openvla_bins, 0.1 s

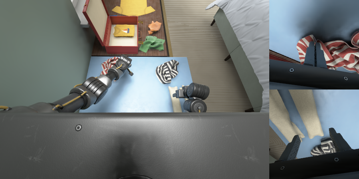R 301 40 733, 0 15 99, -100 0 0, 69. L -101 -170 929, -18 7 98, -88 44 -19, 2. Base. Head 0 66. Camera 1617, 0 -41 -91

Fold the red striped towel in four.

128 128 128 128 128 128 161 128 126 117 131 129 132 0 128 128 128 128 128
